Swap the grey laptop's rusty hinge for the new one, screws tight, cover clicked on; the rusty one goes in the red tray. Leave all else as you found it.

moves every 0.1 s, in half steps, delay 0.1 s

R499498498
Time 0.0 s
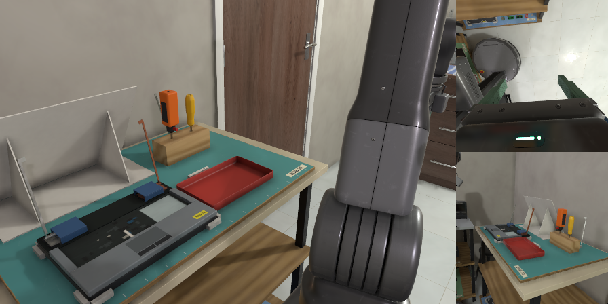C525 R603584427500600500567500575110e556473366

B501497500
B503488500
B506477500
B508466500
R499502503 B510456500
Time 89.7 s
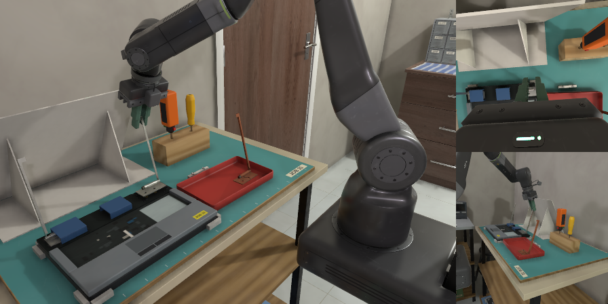C525 R440581456472593525567500575014e528478409

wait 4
R504500499
R507504500
R506504501
R503504501
R502504499
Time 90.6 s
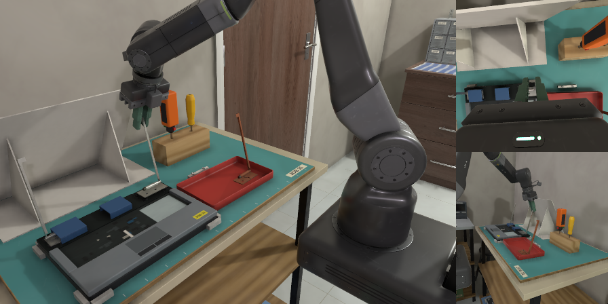C525 R441582456472593525567500575014e528478410

R503504498
R503504498
R504504499
hold
R502504499501500497500
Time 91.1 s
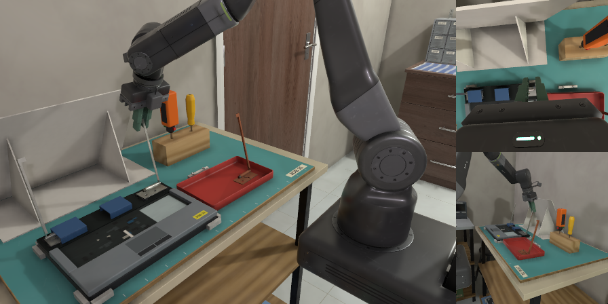C525 R441583456472593524567501575014e527478410

hold
R503504498
R503502498
R503494498
R503486498
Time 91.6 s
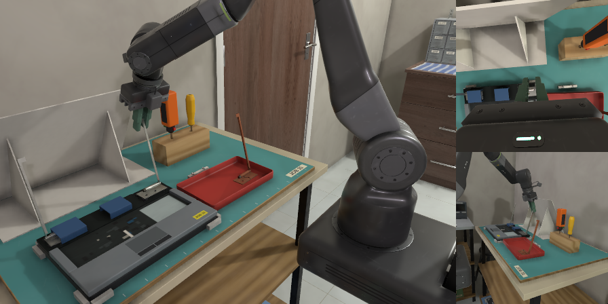C525 R441583456472593525567500574014e527478410

R503486501
R503492501
hold
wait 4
R503500501
R503504501
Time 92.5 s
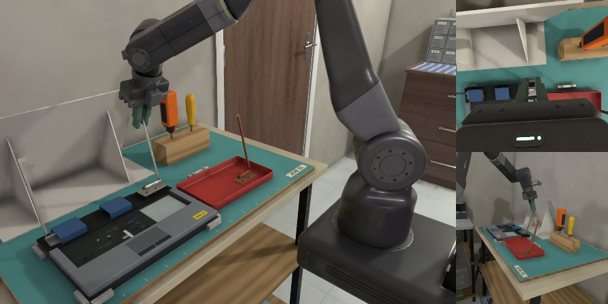C525 R441581456473593525567500575014e528478409

R503506501
R502504499
R502502499
R503504498
R504504499
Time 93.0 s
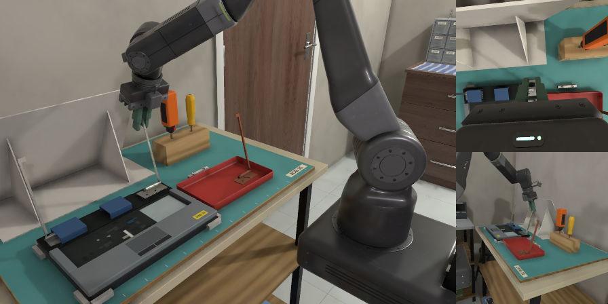C525 R441583456473593525567499575014e527478410

R504504499
hold
hold
R502494499
R503486498
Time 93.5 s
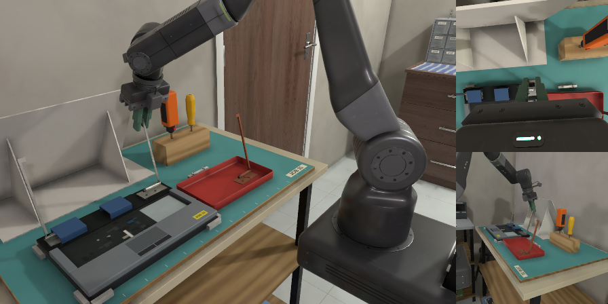C525 R441583456473593525567500574014e527478410

R502486499
hold
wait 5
R504498499
R504500499
R504502499
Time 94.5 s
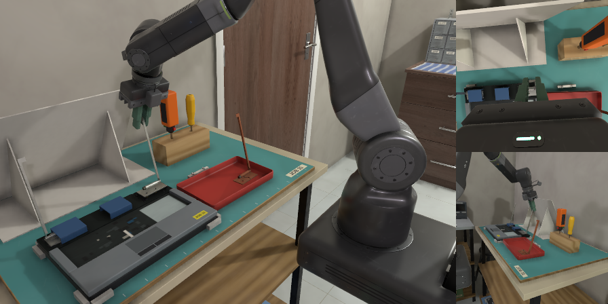C525 R441582456473593525567500575014e528478409

R504504499
R502504499
R502504499
R502504499
R504504499
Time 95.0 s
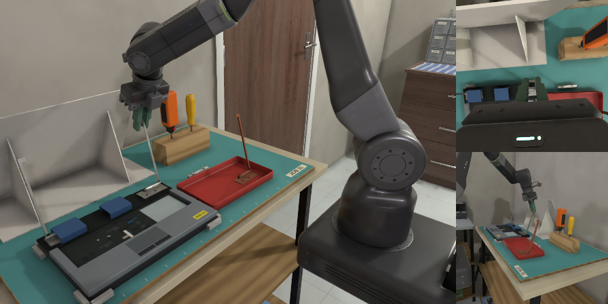C525 R441583456473593525567500575014e527478410

hold
hold
hold
R504500499500500500524
hold
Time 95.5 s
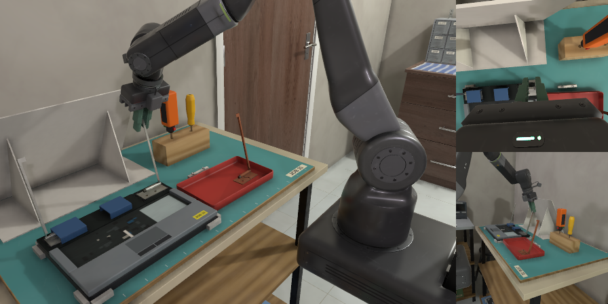C525 R441583456473593525567500574014e527478410

hold
R502500499
hold
hold
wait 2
R507484496
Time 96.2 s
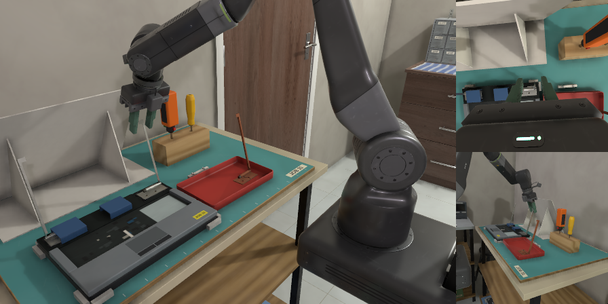C525 R441584456473593525567500574038e527479410

R512468492
R514454489
R518450488
R528458491497500499500
R539478498496500498500
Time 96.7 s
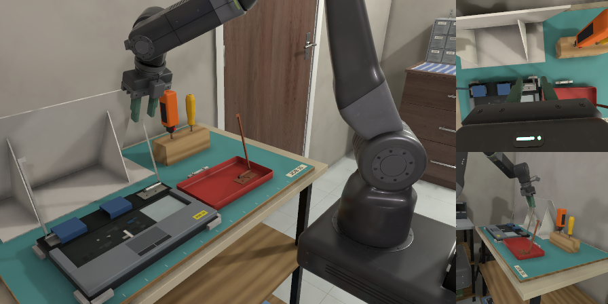C525 R444574453473593525567500574038e533475408

R549518513496500493500
R554554527493500493481
R552578533492500491500
R552586536492500491500
R549590535492500491500
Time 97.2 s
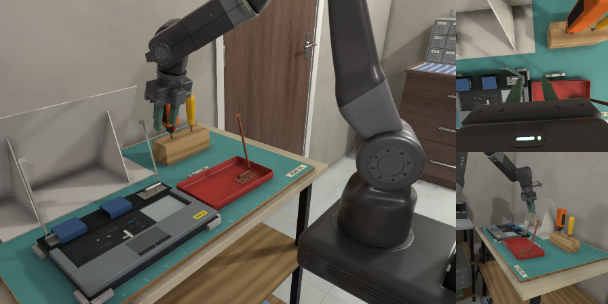C525 R457585459479596519567500575038e536475410

R549590535493500493500
R545590533495500492500
R540588529496500493500
R533578521497500495500
R524564515498502497500
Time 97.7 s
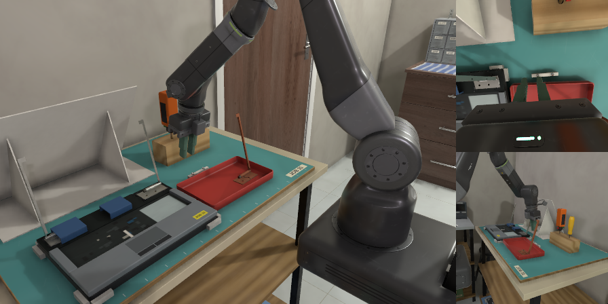C525 R469611468486598513567500575019e525482421

R515546509498500497500
R508530505499500498500
R503514501
hold
hold
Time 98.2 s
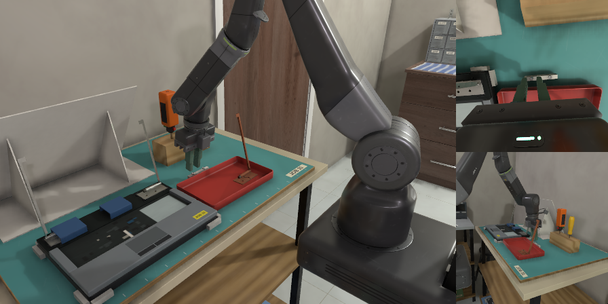C525 R471620470488599512567500574019e518487426

hold
R502508499
R502518499
R500520500
R503516501
R503508501
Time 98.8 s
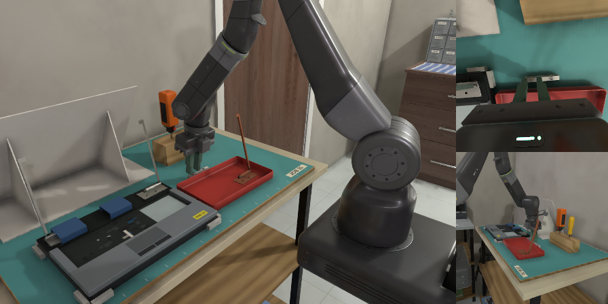C525 R471623470488599512567500574019e516489427

hold
hold
R502498499500500500481
hold
hold
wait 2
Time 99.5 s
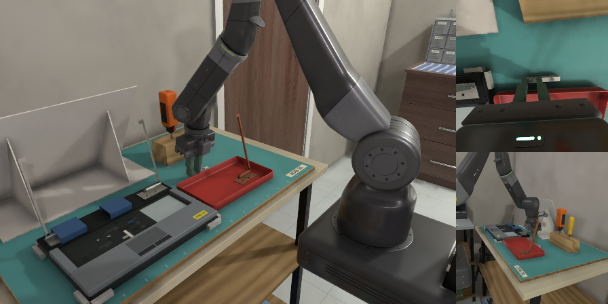C525 R471625470488599512567500574011e515490428

hold
hold
hold
R502490499
R501478497
R498464487
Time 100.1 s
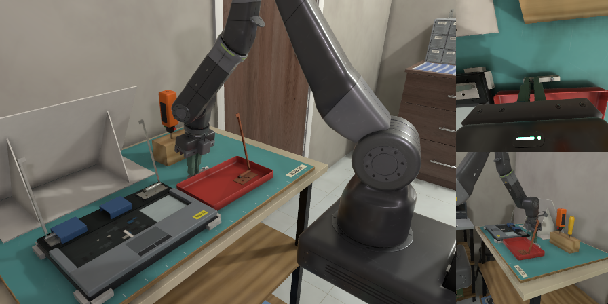C525 R471624470488599512567500574008e516489428

R495456470
R487460437
R477470410
R463480403
R447484408
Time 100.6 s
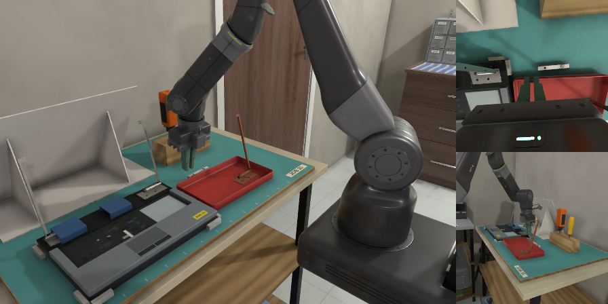C525 R468614457488598512567499574008e521483417

R430486422
R419490438
R428506456
R444522469
R467528483
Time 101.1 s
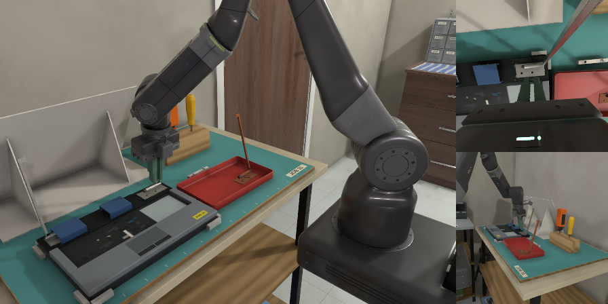C525 R450612437488599512567499574008e514486407

R488524493
R499512498
hold
hold
hold
hold
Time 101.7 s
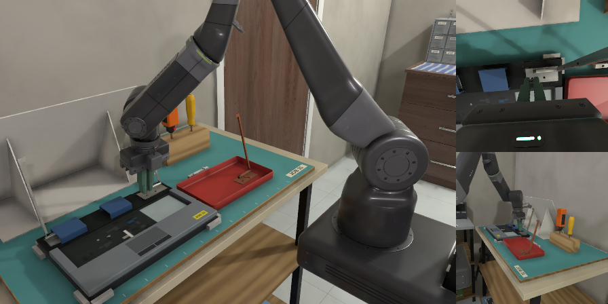C525 R445618435488599512567500574008e508490406

hold
R503500501
R503504501
R503508501
R503508501
R503508501
R503506501
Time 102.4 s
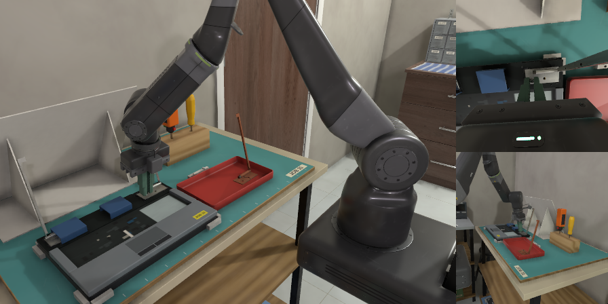C525 R445619435488599512567500574008e508491406

R503504501
hold
hold
R503500501500500500512
hold
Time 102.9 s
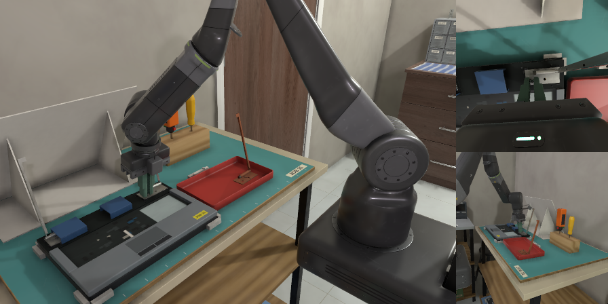C525 R445620435488599512567500574007e507491406

hold
hold
hold
hold
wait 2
R503490501
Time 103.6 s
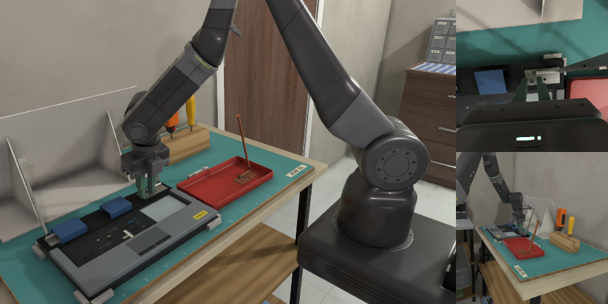C525 R445621435488599512567500574019e507492406

R506480501
R521464510
R541456523
R566466538
R582484552
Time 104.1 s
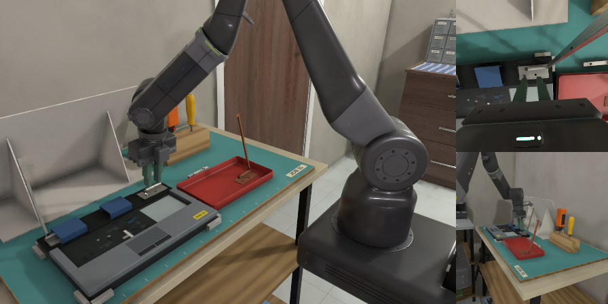C525 R451613439487598512567500574019e513487407

R584494562
R578498569
R569502577
R557502587
R546504592
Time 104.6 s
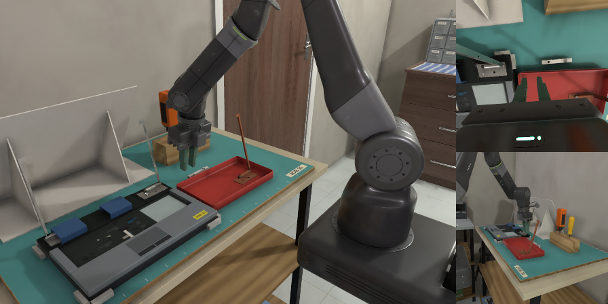C525 R471612458487599511567500574019e524481416

R536510589
R527520571
R518528553
R511530528
R505524511
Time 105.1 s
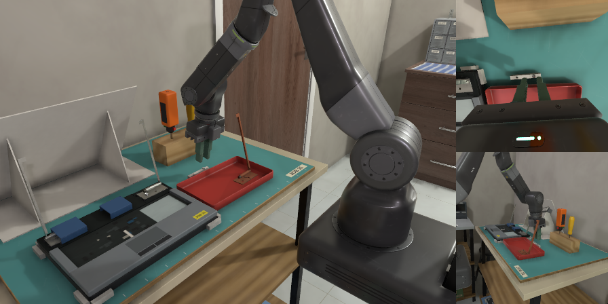C525 R479618478487599511567500574019e523485429

R503512501
hold
hold
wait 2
R500508500
R500518500
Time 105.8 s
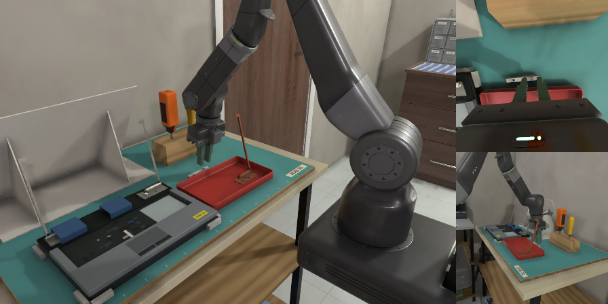C525 R479620478487599512567500574019e521487431

R502520499
R503516498
R502508499
hold
hold
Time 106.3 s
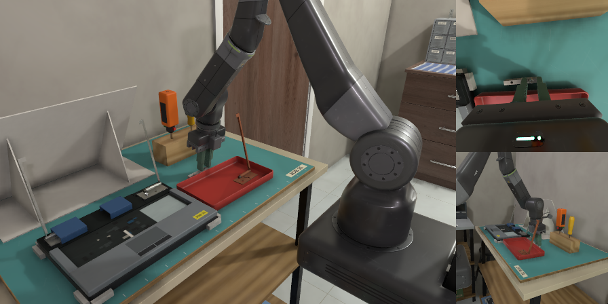C525 R479625478487599512567500574019e519489433

R502498499500500500481
hold
hold
hold
hold
hold
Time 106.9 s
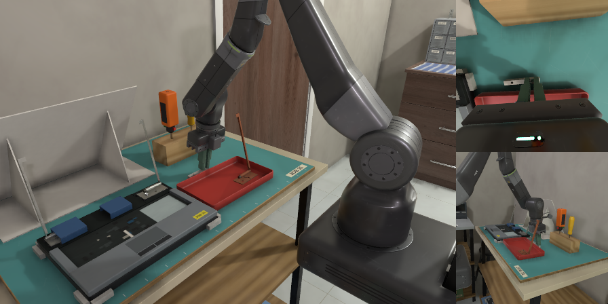C525 R479625478488599512567500574007e519489433

hold
hold
R503490501
R502478499
R498466489
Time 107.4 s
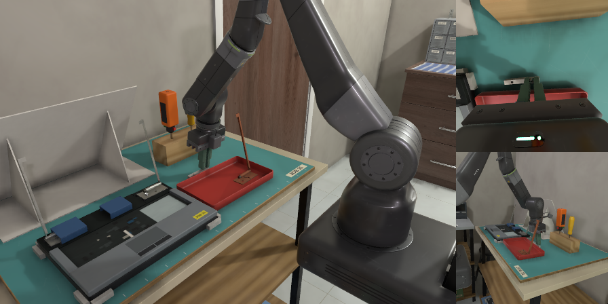C525 R479623478488599511567500574007e519489433

R495460474
R488462448
R479470423
R470480410
R461486411
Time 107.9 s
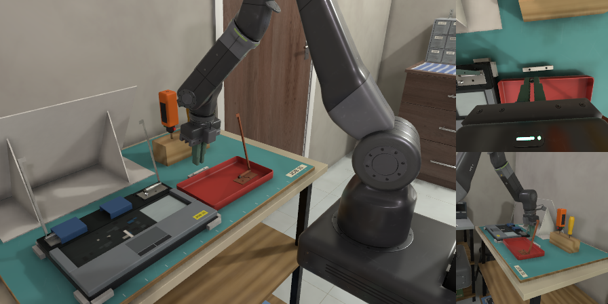C525 R475614465488598512567499574007e524483423

R448486420
R435488430
R429492442
R428498452
R440510463
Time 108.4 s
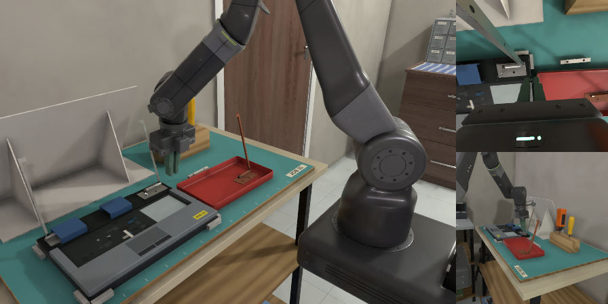C525 R458612445488599512567499574007e519483411

R456522473
R477526486
R492522495
R500510500
R503502501
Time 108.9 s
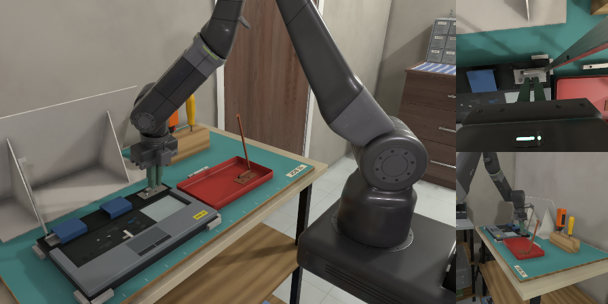C525 R449617440488599512567500574007e511489409

hold
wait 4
R503500501
R503502501
R503506501
R503508501
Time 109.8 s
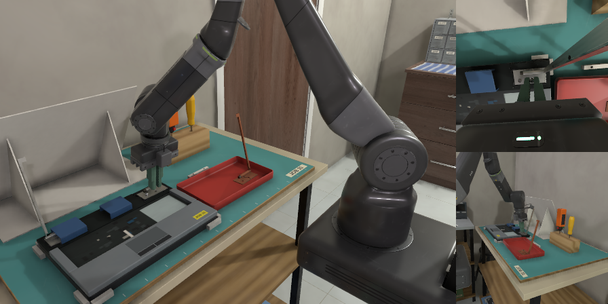C525 R450618440488599512567500574007e510489409

R502508499
R502506499
hold
hold
R503498501
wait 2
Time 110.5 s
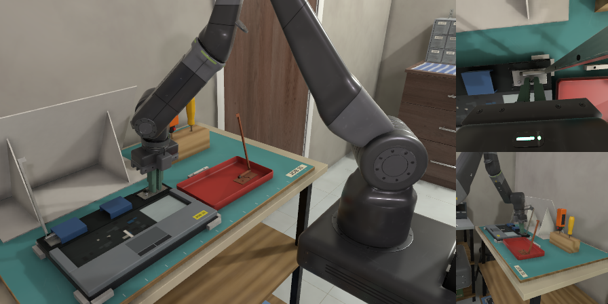C525 R449620440488599512567500574007e509490409

R503498501500500500512
hold
hold
hold
hold
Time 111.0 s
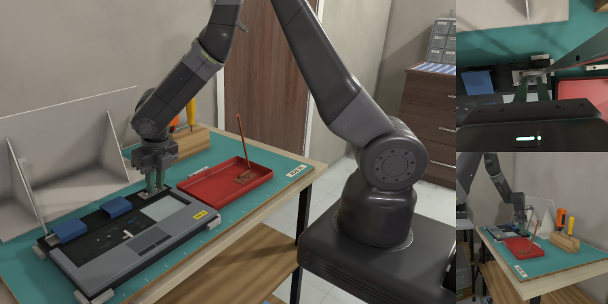C525 R450620440488599512567500574019e509490409

hold
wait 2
R502490499
R506480501
R515460509502500503500
R528444520503500505500
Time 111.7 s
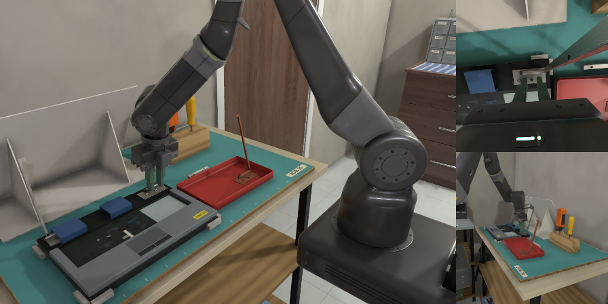C525 R450617441487598512567500574019e510489409

R544448538507500507500
R552464557509500511537
R546470578511500514500
R534468592514500515500
R524466599514500515500
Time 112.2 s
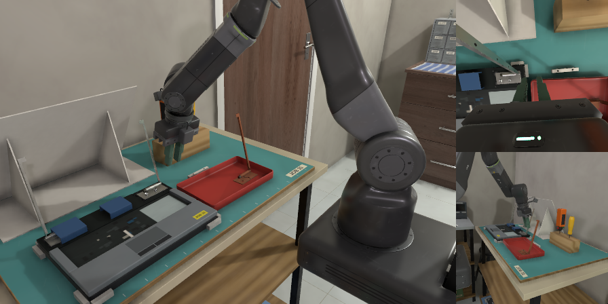C525 R461606456478595520567500574019e524480413

R518466601514500515500
R512468599515500516500
R509470594514500515500
R507472581512500511500
R506478568511500510500
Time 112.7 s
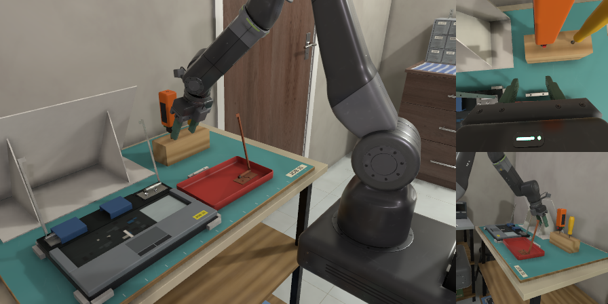C525 R464597483465588531567500575056e531479422

R504484547507500507500
R502488529505500504500
R502492513
R502496503501500502500
hold
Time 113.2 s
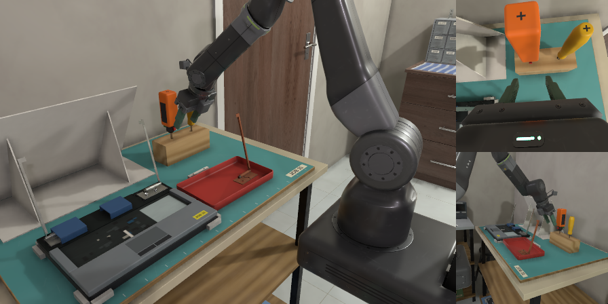C525 R465594492461585535567500575056e533479426

hold
hold
hold
R501500497
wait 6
R491514508500500500468
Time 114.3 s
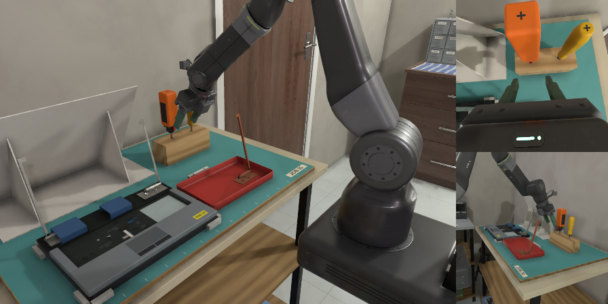C525 R465595492461585535567500575056e533479426

R480528518
R475534524
R475528524
R479520519
R484512513
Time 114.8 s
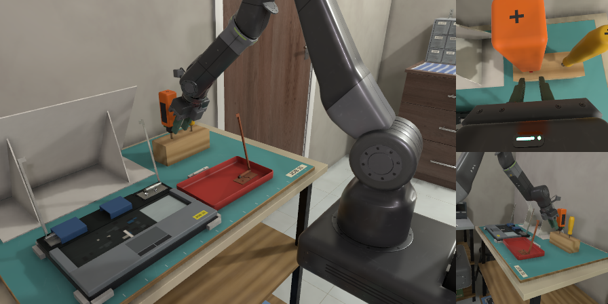C525 R459602497461585535567500575024e525484431

R493506507
R499500503
hold
R502498499500500500476
hold
hold
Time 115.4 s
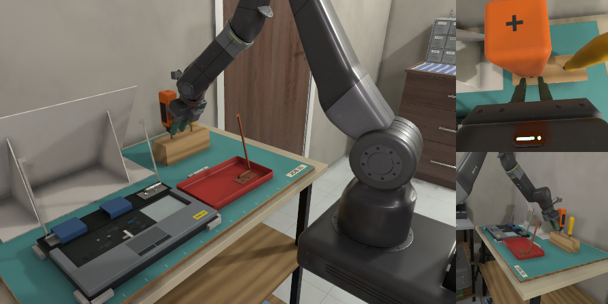C525 R457603499461585535567500575024e523486433

hold
hold
hold
hold
hold
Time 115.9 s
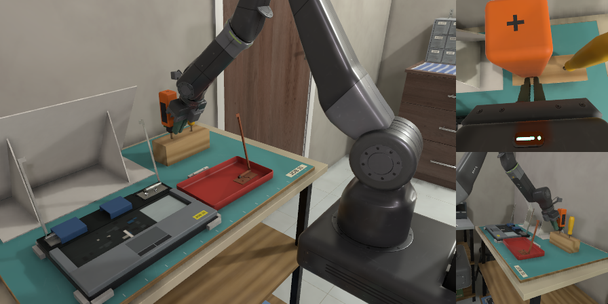C525 R457603499461585535567500575007e523486433

hold
R504498495
R507498493
R509498492
R509498492
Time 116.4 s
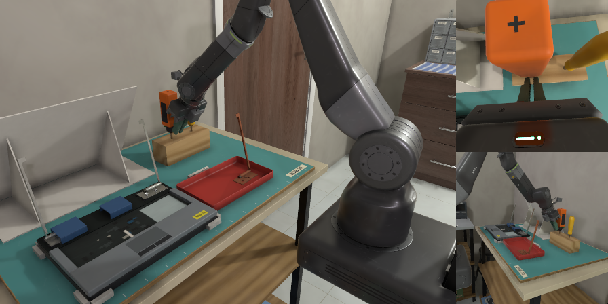C525 R457603499461585535567500575007e523486432

R507498493
R504498495501500502515
hold
hold
hold
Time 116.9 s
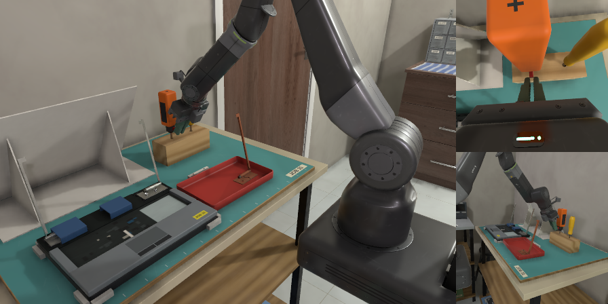C525 R459603497461585536567500574015e524485432

R502498499
hold
hold
hold
R504480499497500495540
R506462498492500491500
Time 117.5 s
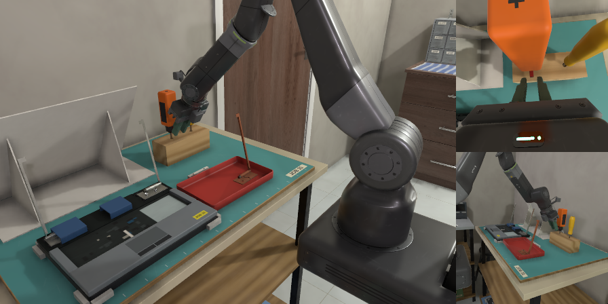C525 R459603497461585535567500575022e524485432

R503448498488500489500
R500446500486500485500
R500458500489500486500
R500472500492500491500
R502484499
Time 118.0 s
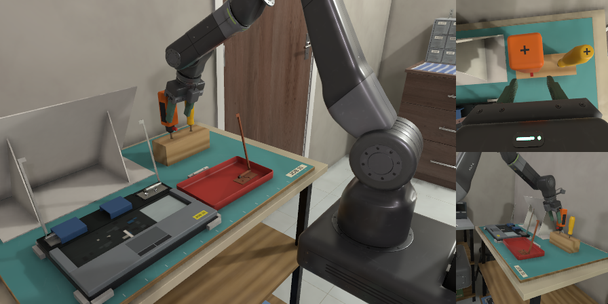C525 R459591497471592526567500575062e528482429

R502494499499500498500
hold
hold
R488498510
R474500522
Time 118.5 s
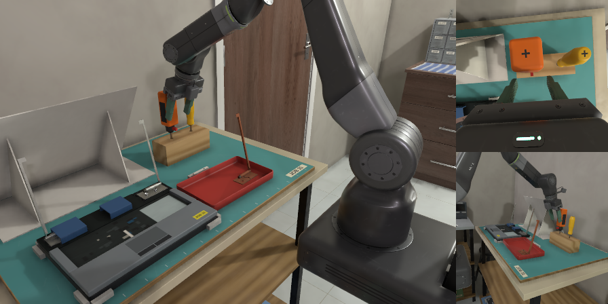C525 R459590498472593525567500575062e529482429

R465502530
R466500532
R473498525
R482498516
hold
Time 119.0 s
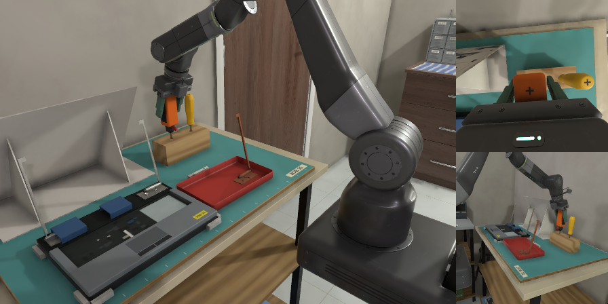C525 R450590505473593525567500575062e522487434

R499498503
R502498499500500500460
R502498499500500500460
R502500499500500500460
R502500499500500500460
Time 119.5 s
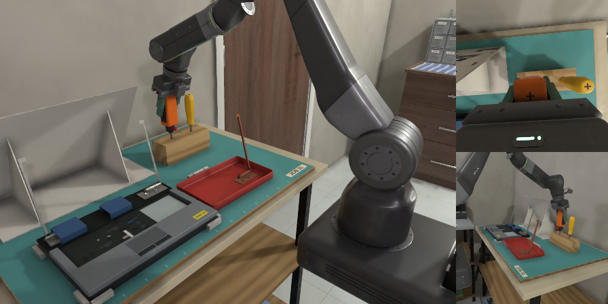C525 R449590506472593525567500575042e521488435

R502500499500500500490
R502498499501500502490
R502498499501500502490
hold
hold
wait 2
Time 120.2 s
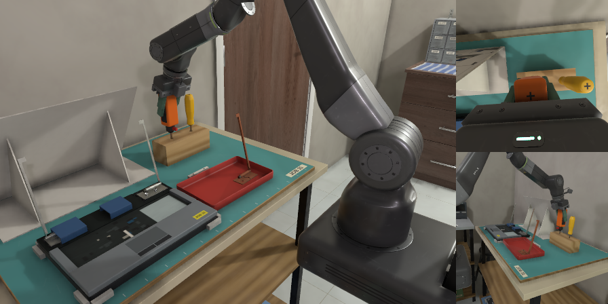C525 R449590506472593525567500575042e521488435

hold
R500476500
R500450500
R500416500
R502398496
